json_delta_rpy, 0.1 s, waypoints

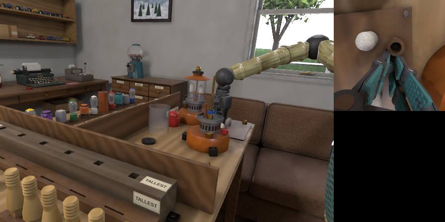R 665 -242 21, 0 -1 -100, 99 -13 0, 11. Camera 170 702 358, 64 -72 -27, -73 -68 5

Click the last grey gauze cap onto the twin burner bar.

{"arm": {"position": {"x": -6.8, "y": 7.5, "z": 60.0}, "rotation": {"roll": 0.0, "pitch": -0.1, "yaw": -0.5}, "grip": 0.00}}
